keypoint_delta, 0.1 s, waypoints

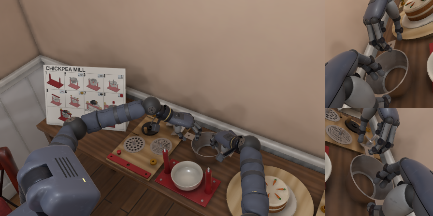R 138 999 833, -11 97 22, -45 -24 86, 36, tips 15 21 124, 24 72 125, 6 73 125, -10 40 66, -22 39 60. L 28 989 903, 23 97 -3, -97 23 7, 36, tips 15 -21 124, 24 -72 125, 6 -72 125, -10 -40 66, -22 -39 59. Camera 1096, -6 67 74, 100 9 0

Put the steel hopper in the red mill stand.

R501504501499500494495498502t500500500i500500500m500500500r500500501l500500499 L498515505509498502499499499t500500500i500500500m500500500r500500499l501500499
